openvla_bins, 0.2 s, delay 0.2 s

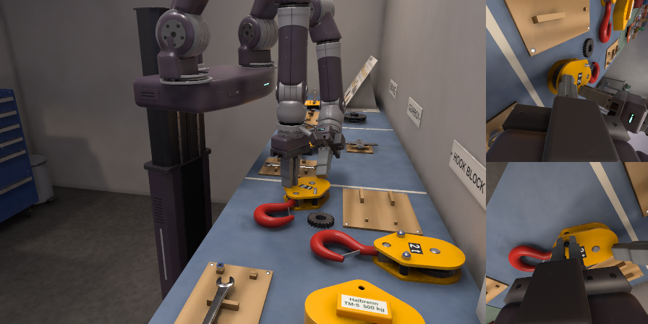R 118 49 896, 2 94 33, 72 -24 64, 12. L 209 29 937, -24 85 -47, -50 -52 -69, 0. Base. Camera 1301, -2 -94 -34

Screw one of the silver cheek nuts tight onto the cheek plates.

128 128 128 129 203 153 0 128 128 128 128 128 128 0 128 128 128
